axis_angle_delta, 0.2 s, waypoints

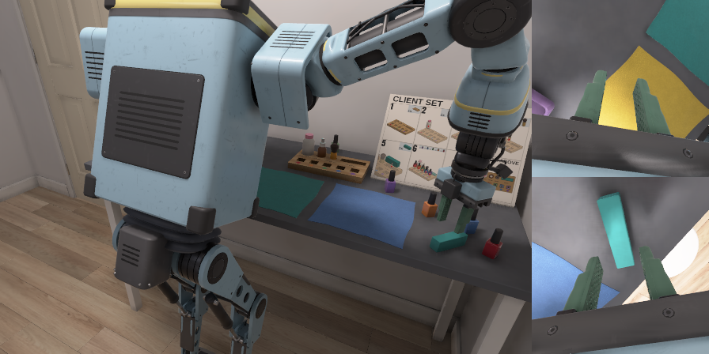R 162 -611 876, 0 1 -100, -70 -71 -1, 42. L 366 124 995, 17 -36 -92, -91 -41 -1, 31. Base. Camera -608 -497 1314, 80 39 -45, 44 -90 1

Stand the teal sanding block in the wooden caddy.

right position: 0.8 -0.9 -1.6; rotation: -0.09 -0.04 0.99 0.3
base: 0.0 0.0 0.0
